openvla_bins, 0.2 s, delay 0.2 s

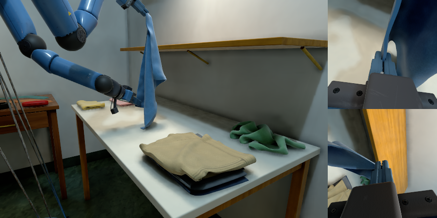R -86 -432 945, 68 47 56, 50 -86 11, 2. L -132 -32 1060, 53 32 78, 78 19 -60, 6. Base. Camera 350, 0 -97 -25

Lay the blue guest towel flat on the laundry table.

129 130 124 127 128 130 4 125 121 135 133 136 138 1 128 128 128
